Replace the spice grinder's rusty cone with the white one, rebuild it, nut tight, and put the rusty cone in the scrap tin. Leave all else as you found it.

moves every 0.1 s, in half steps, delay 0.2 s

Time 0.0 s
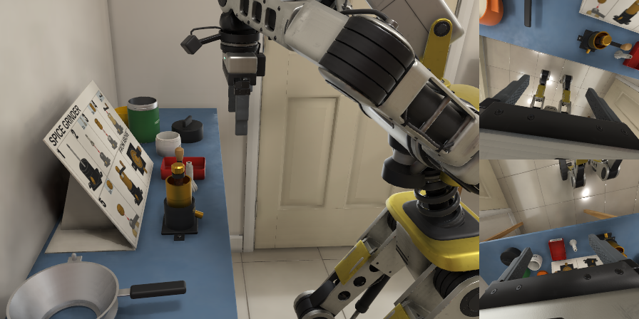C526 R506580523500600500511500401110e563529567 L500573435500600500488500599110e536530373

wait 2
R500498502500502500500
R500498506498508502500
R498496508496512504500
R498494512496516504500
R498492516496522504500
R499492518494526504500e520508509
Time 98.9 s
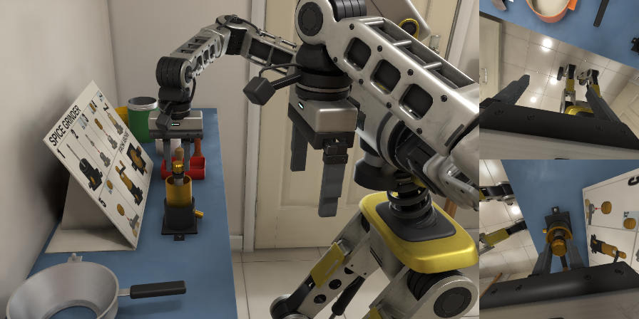C526 R468613464500600500400500501028e495550530 L525573373500600500483500599110e569550325

R500502500500614500500
R502502500500612500500e504482494
R502502500500612500500
R502502500500614500500
R502502500500614500500e506480492
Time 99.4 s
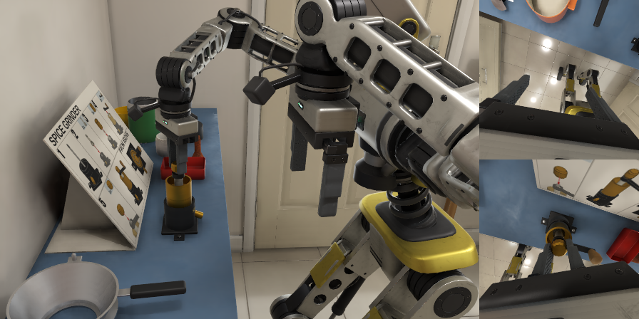C526 R468613464500600500452500588028e496546529 L525573373500600500483500599110e568549325

R502502500500612500500
R502502500500612500500
R502502500500612498500
R502502500500612498500e508478488
R502502500500614500500
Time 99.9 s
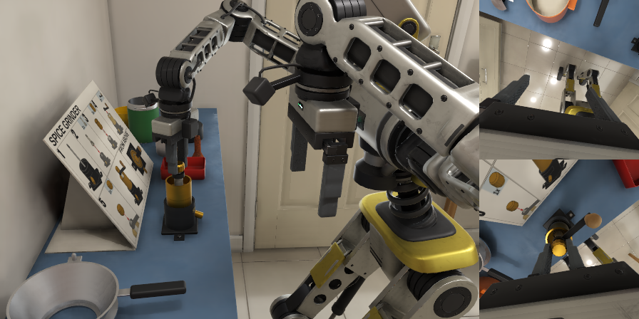C526 R468613464500600500554500584028e498541527 L525573373500600500483500599110e569549325

R502502500500614500500
R502502500500604500500
R500502500500564500500
R500502500500524500500
hold
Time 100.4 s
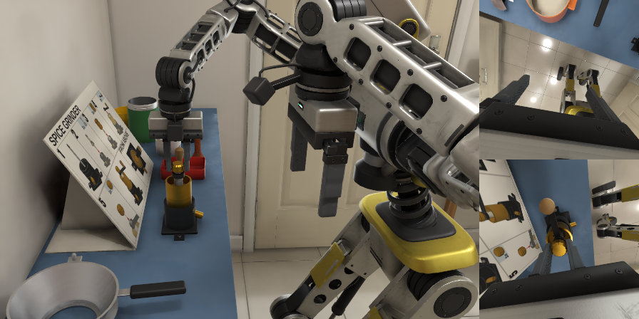C526 R468613464500600500600500501028e500535524 L525573373500600500483500599110e569550325

hold
R500500500500500500500
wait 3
R500500500500500500510
R500500500500500500509
hold
hold
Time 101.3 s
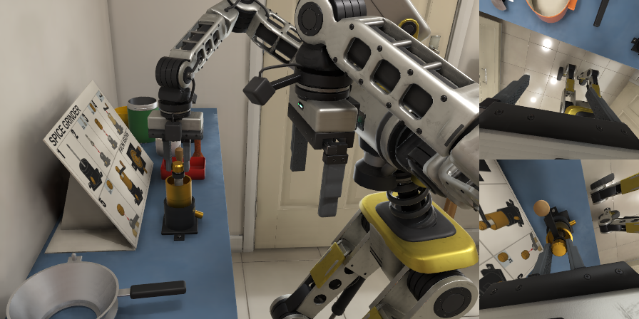C526 R468613464500600500600500496036e500534524 L525573373500600500483500599110e569550325

R500500500500496500500
R500500500500460500500
R500502500500416500500
R500502500500392500500
R500500500500386500500
R500500500500386500500
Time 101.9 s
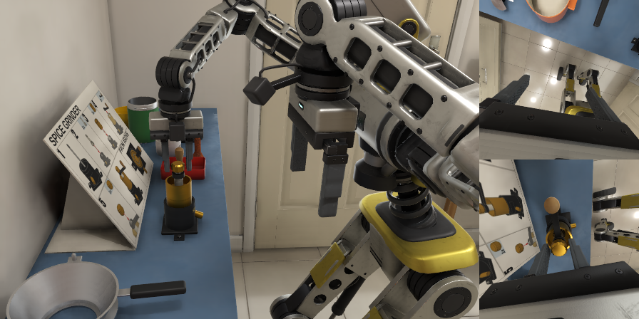C526 R468614464500600500596500527037e499536525 L525573373500600500483500599110e569550325

R500500500500388500500e494516508
R500500500500388500500
R500500500500386500500
R500500500500386500500
R500500500500386500500
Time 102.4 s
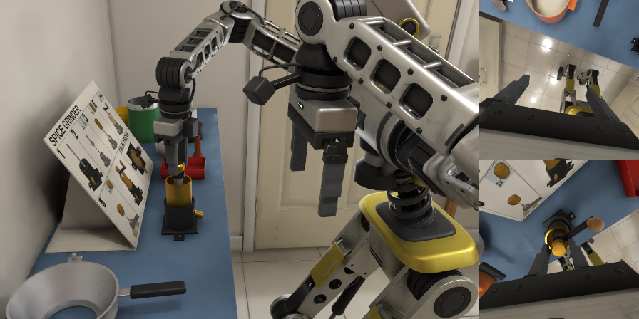C526 R468613464500600500523500597037e497542528 L525573373500600500483500599110e569549325

R500500500500386500500e498512504
R500500500500388500500
R500500500500388500500
R500500500500386500500
R500502500500386500500e496512502
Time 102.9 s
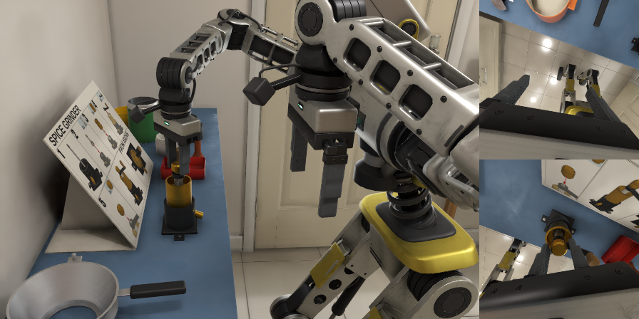C526 R468613464500600500426500567037e496547529 L525573373500600500483500599110e568550325

R500500500500386500500
R500500500500386500500
R500500500500388500500
R500500500500388500500
R500500500500386500500e498508500
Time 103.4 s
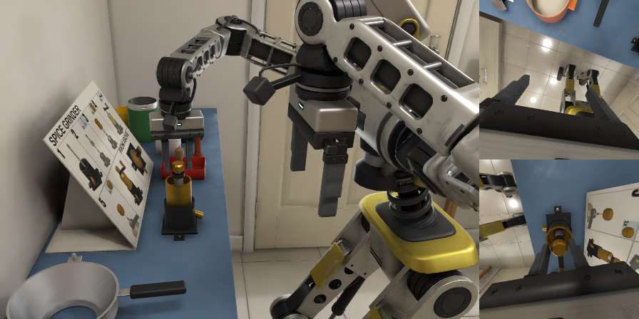C526 R468613464500600500405500467037e495551531 L525573373500600500483500599110e569550325

R500500500500386500500
R500500500500386500500
R500500500500386500500
R500502500502390500463e498506498
R500500500502426500500
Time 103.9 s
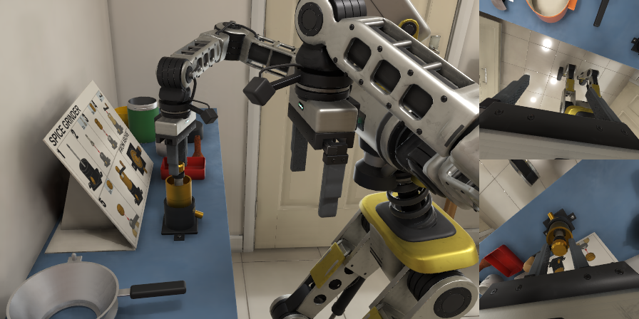C526 R468613464500600499483499401037e494555531 L525573373500600500483500599110e568550325

R500500500500470500500
hold
R500500500500504500500
R500500500500540500500
R500500500500586500500
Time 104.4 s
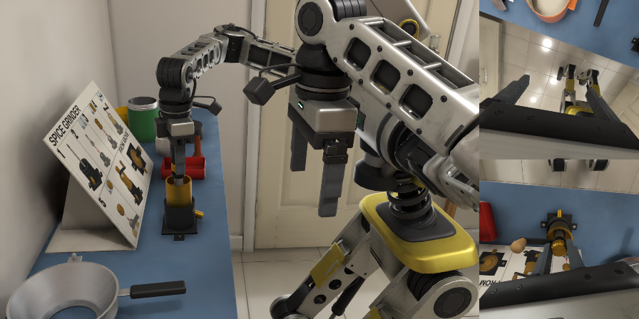C526 R468614464500600500537500407028e494556531 L525573373500600500483500599110e568550325

R500500500500610500500
R500500500500616500500e502484496
R500500500500616500500
R500500502500616500500
R500500502500616500500
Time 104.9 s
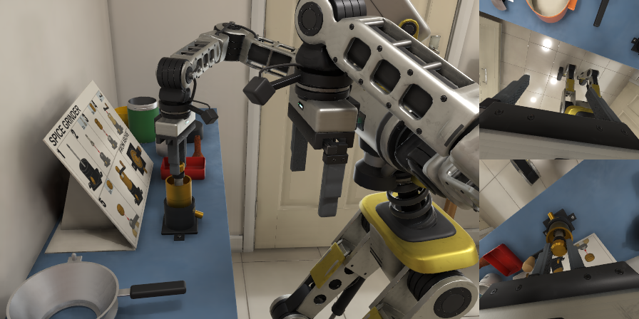C526 R468614464500600500464500407028e494554531 L525573373500600500483500599110e568550325

R500500502500616500500e504484498
R500500502500616500500
R500500502500618500500
R500500502500618500500e504486498
R500500502500616500500
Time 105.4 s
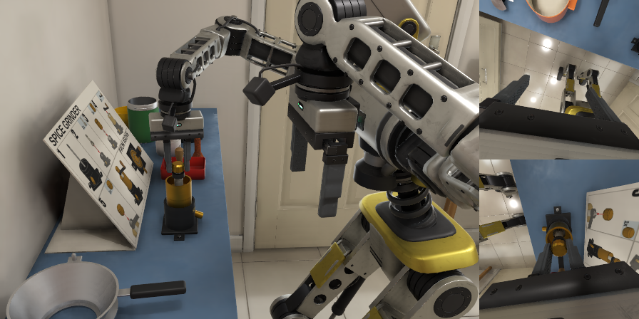C526 R468614464500600500401500489028e495550530 L525573373500600500483500599110e569549325

R500500502500616500500e506480496
R500500502500616500500
R502500502500618500500
R502500502500618500500
R502500500500616500500e506480494
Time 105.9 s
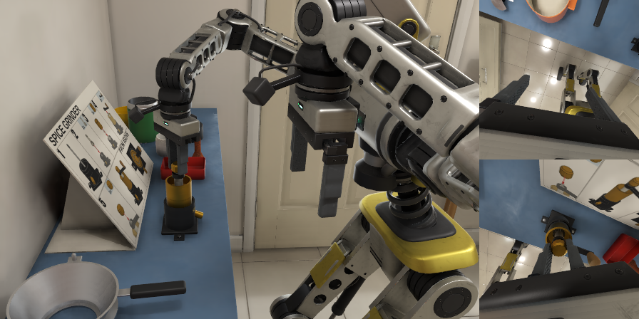C526 R468614464500600500445500583028e496546529 L525573373500600500483500599110e568550325

R502500500500616500500
R502500500500616500500
R502500500500616500500e508476492
R502500500500616500500
R502500500500616500500
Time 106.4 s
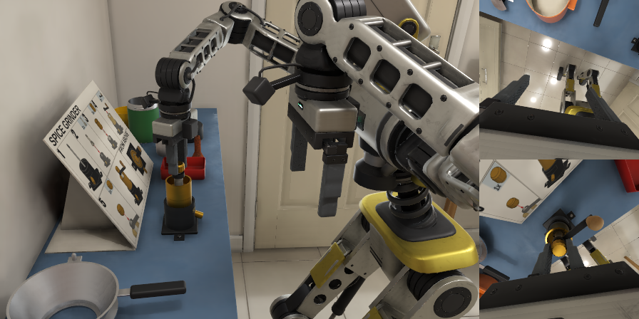C526 R468614464500600500549500587028e498542527 L525573373500600500483500599110e568549325

R502500500500616500500
R500500500500614500500
R500500500500578500500
R500500500500532500500
hold
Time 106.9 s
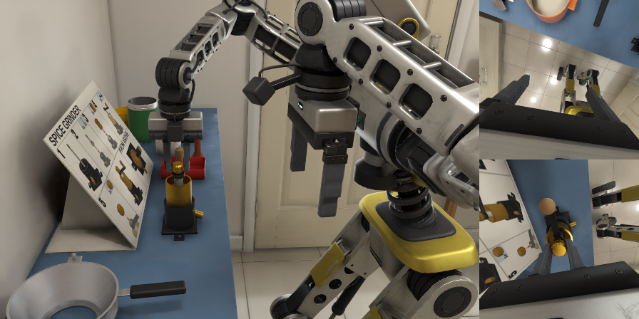C526 R468614464500600500600500497028e500536525 L525573373500600500483500599110e569549325

hold
R500500500500498500510
R500500500500498500509e504494496
R500500500500496500500
R500498500500460500500
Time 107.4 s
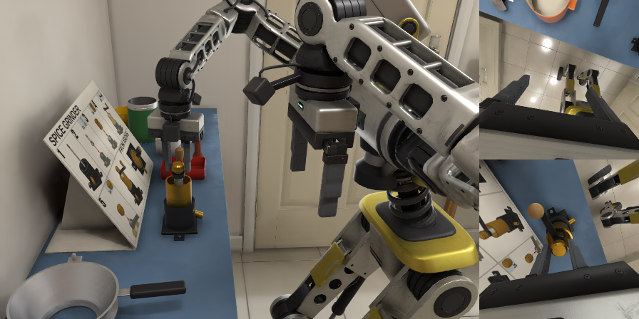C526 R468614464500600500599500484038e500535524 L525573373500600500483500599110e569549325

R500498500500414500500
R500500500500390500500
R500500500500384500500
R500500500500382500500
R500500500500382500500
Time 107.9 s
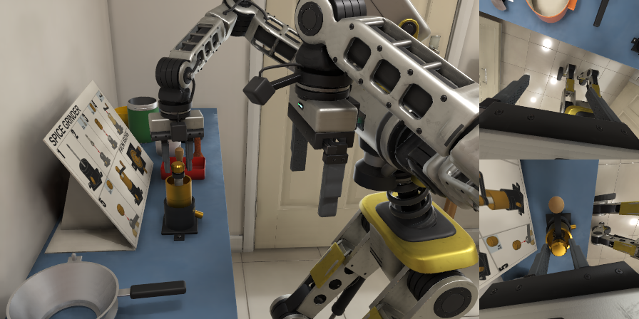C526 R468614464500600500593500536037e499538526 L525573373500600500483500599110e568550325

R500500500500382500500e494516508
R500500500500382500500
R500500500500382500500
R500502500500384500500
R498500500498384500500e498514506
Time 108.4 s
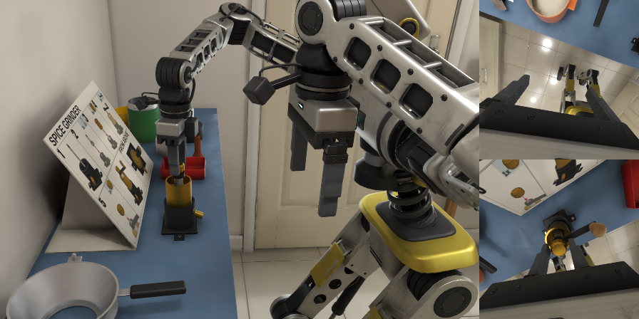C526 R468613464500600500520500598037e497543528 L525573373500600500483500599110e569549325

R500500500498382500500
R500498500500382500500
R500500500500382500500
R500500500500382500500e496512502
R500502500500382500500
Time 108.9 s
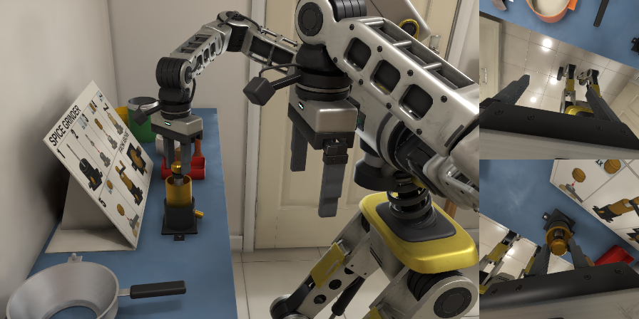C526 R468613464500600500415500553037e496548530 L525573373500600500483500599110e568550325

R500500500500384500500
R500500500500384500500
R500500500500382500500e498510502
R500500500500382500500
R500500500500382500500
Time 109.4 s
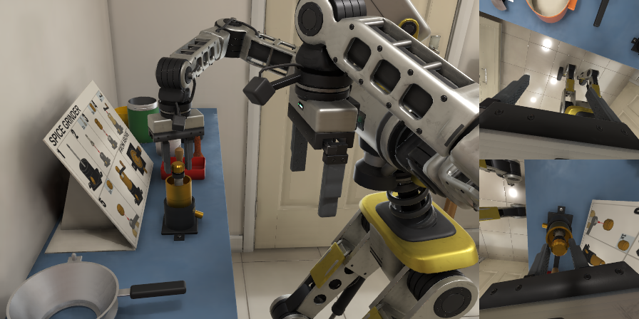C526 R468613464500600500415500448037e495553531 L525573373500600500483500599110e569550325

R500500500500382500500
R500500500500382500500e498508500
R500500500500382500500
R500500500500384500500
R500502500500386500463
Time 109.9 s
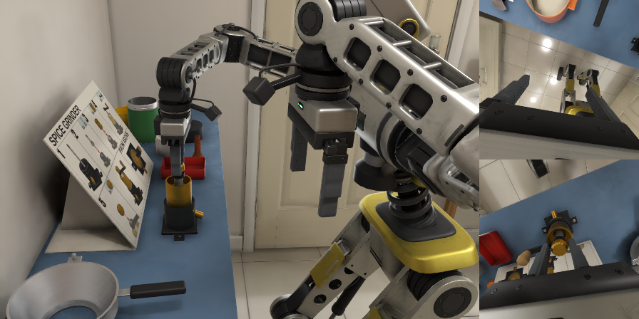C526 R468614464500600500509500400037e494556531 L525573373500600500483500599110e569550325

R500500500500422500500e500502500
R500500500500468500500
hold
R500500500500504500500
R500500500502540500500
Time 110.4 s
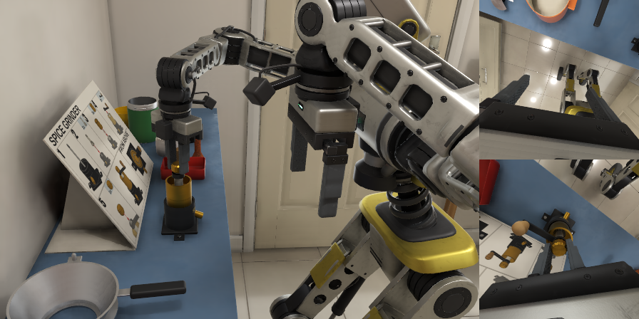C526 R468614464500600499577500436028e494557532 L525573373500600500483500599110e568550325

R500500500500586500500
R500500500500612500500
R500500500500618500500e502486498
R500500500500618500500
R500500500500618500500
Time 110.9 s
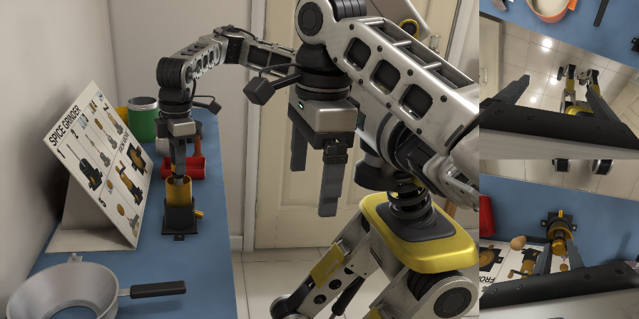C526 R468614464500600500534500406028e494557531 L525573373500600500483500599110e568550325

R500500500500618500500e504486500
R500500500500616500500
R500500500500616500500
R500500500500618500500
R500500500500618500500e504482498
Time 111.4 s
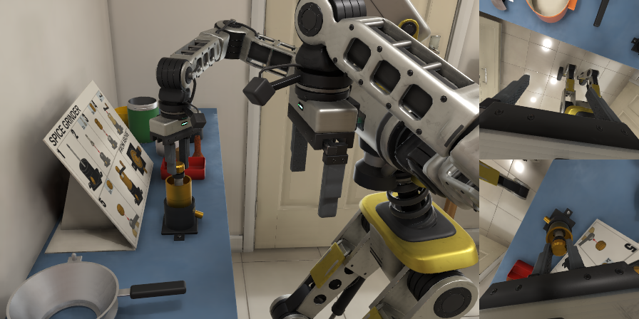C526 R468614464500600500431500428028e495553531 L525573373500600500483500599110e568550325

R500500500500618500500
R500500500500618500500
R500500500500618500500
R500500500500618500500e506480496
R500500500500618500500
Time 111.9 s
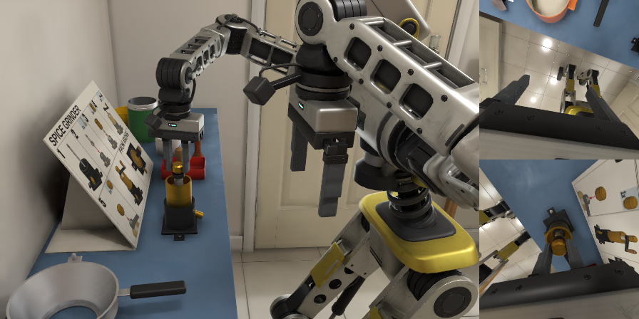C526 R468614464500600500404500529028e495549530 L525573373500600500483500599110e569549325

R500500500500618500500
R500500500500618500500
R500500500500618500500e506480496
R500500500500616500500
R500500500500616500500
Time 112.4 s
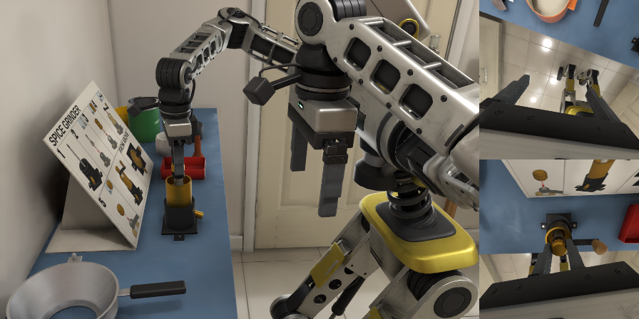C526 R468614464500600500473500596028e496545529 L525573373500600500483500599110e568550325

R500500500500618500500
R500500500500618500500e510474490
R500500500500618500500
R500500500500618500500
R500500500500614500500
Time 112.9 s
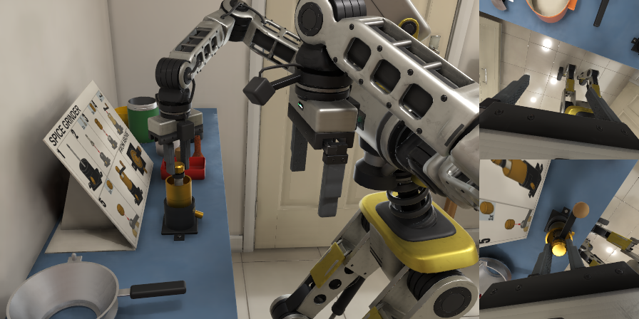C526 R468614464500600500580500559028e498539527 L525573373500600500483500599110e569549325

R500500500500578500500
R500500500500532500500
hold
hold
R500500500500498500510
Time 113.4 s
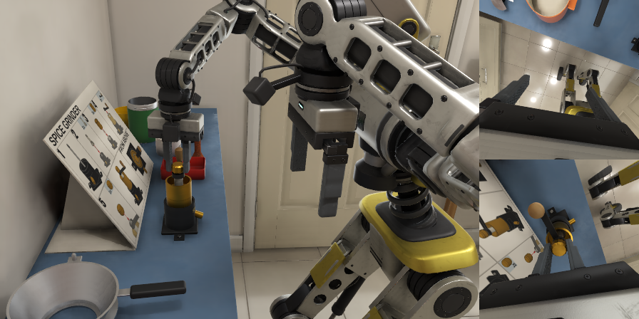C526 R468614464500600500599500484028e500535524 L525573373500600500483500599110e569550325

R500500500500498500509
R500500500500496500500
R500500500500460500500
R500500500500414500500
R500500500500390500500
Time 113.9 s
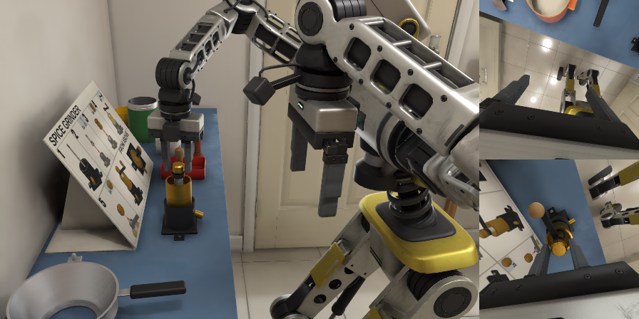C526 R468614464500600500599500485037e500535524 L525573373500600500483500599110e569549325

R500500502500384500500e494518510
R500500502500382500500
R500500500500382500500
R500500500500382500500
R500500500500382500500
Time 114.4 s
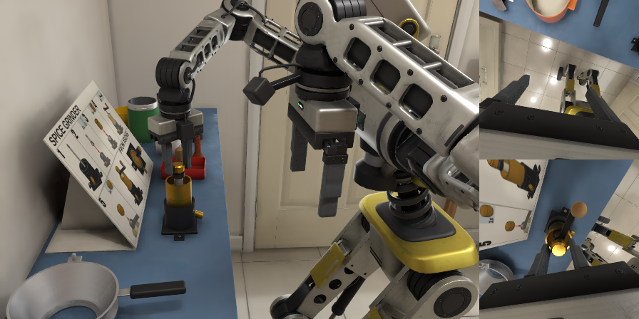C526 R468614464500600500576500565037e498540527 L525573373500600500483500599110e569550325

R500500500500382500500e496514506
R500502500500384500500
R500502500500384500500
R500500500498382500500
R500500500498382500500e498512506
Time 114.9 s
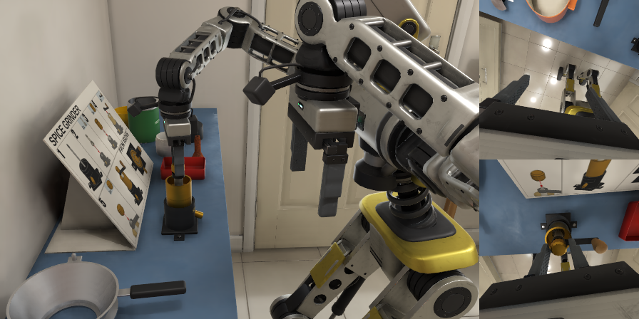C526 R468614464500600500465500594037e496546529 L525573373500600500483500599110e569550325

R500500500500382500500
R500500498500382500500
R500500500500382500500
R500500500500384500500
R500500500500384500500e498508502
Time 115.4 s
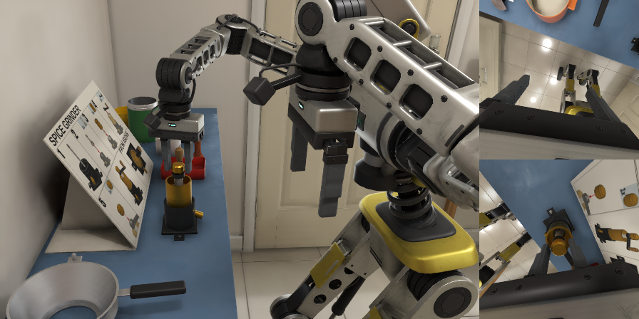C526 R468614464500600500401500511037e495550530 L525573373500600500483500599110e569550325

R500500500500382500500
R500500500500382500500
R500500500500382500500
R500500500500382500500e498508500
R500500500500382500500
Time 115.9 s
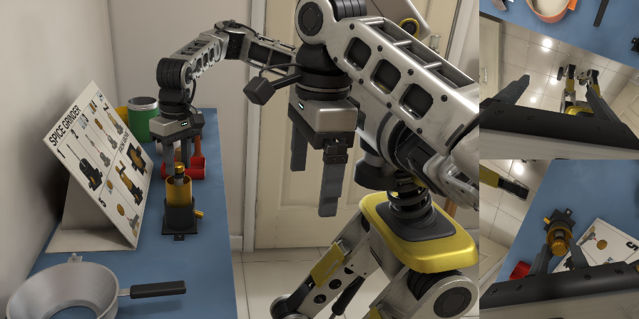C526 R468614464500600500446500416037e494554531 L525573373500600500483500599110e569549325

R500500500500382500500
R500500500500382500500
R500502500500386500463e500504502
R500500500500422500500
hold
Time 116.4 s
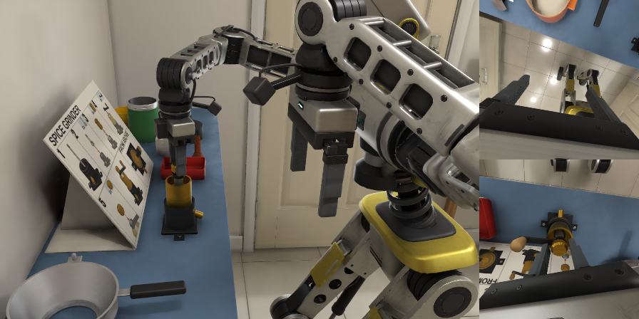C526 R468614464500600500551500414037e494557531 L525573373500600500483500599110e569549325

R500500500500494500500
R500500500500502500500
R500500500500540500500
R500500500500588500500
R500500500500612500500
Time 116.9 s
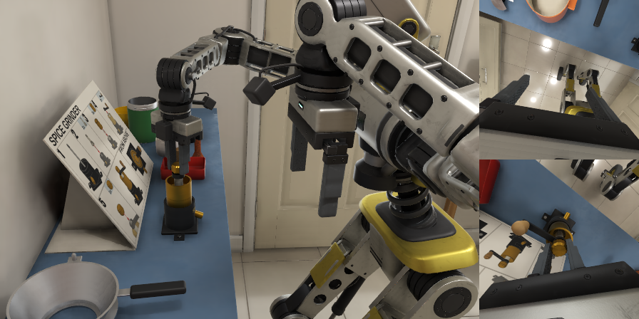C526 R468614464500600499577500436028e494557532 L525573373500600500483500599110e569550325

R500500500500616500500
R500500500500618500500e502486496
R500500500500618500500
R500500500500618500500
R500500500500618500500e502486496
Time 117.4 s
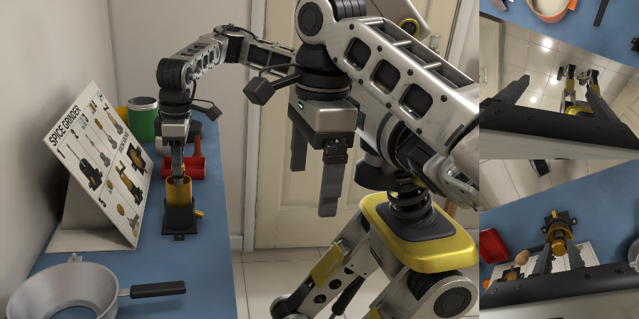C526 R468614464500600500502500400028e494555531 L525573373500600500483500599110e568550325

R500500500500618500500
R500500502500618500500
R500500502500618500500e504484498
R500500502500618500500
R500500500500618500500
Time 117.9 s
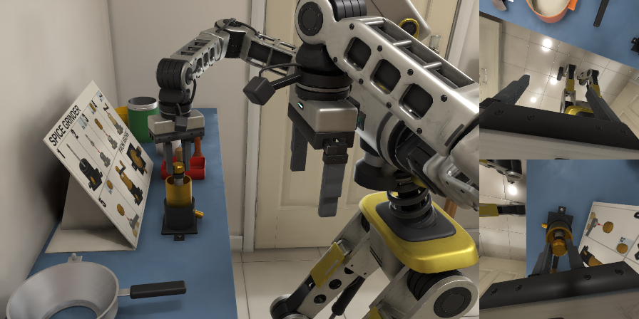C526 R468614464500600500411500454028e495552531 L525573373500600500483500599110e569549325

R500500500500618500500
R500500500500618500500e504484496
R500500502500618500500
R500500502500618500500
R500500500500618500500e506480496
